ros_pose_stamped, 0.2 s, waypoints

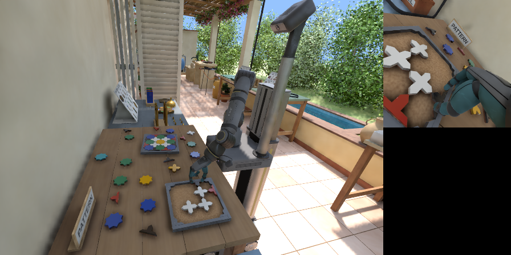R 353 308 38, 0 0 -100, 100 1 0, 20, tips 12 17 105, 13 62 106, 5 37 62. Base. Camera 547 849 561, -24 -87 -43, -97 24 7
pose: {position: {x: 0.3530, y: 0.3078, z: 0.0381}, orientation: {x: 0.702, y: 0.712, z: 0.000, w: 0.003}}
gripper: {position: 0.0199}
thumb: {thumb_x: 0.0125, thumb_y: 0.0169, thumb_z: 0.1046}
index: {index_x: 0.0127, index_y: 0.0620, index_z: 0.1056}
middle: {middle_x: 0.0054, middle_y: 0.0368, middle_z: 0.0624}
base: {forward: 0.0000, left: 0.0000, turn_left: 0.000}

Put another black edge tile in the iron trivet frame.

pose: {position: {x: 0.3669, y: 0.2779, z: 0.0527}, orientation: {x: 0.696, y: 0.718, z: -0.002, w: 0.000}}
gripper: {position: 0.0200}
thumb: {thumb_x: 0.0126, thumb_y: 0.0164, thumb_z: 0.1047}
index: {index_x: 0.0128, index_y: 0.0628, index_z: 0.1055}
middle: {middle_x: 0.0054, middle_y: 0.0368, middle_z: 0.0626}
base: {forward: 0.0000, left: -0.0001, turn_left: -0.001}
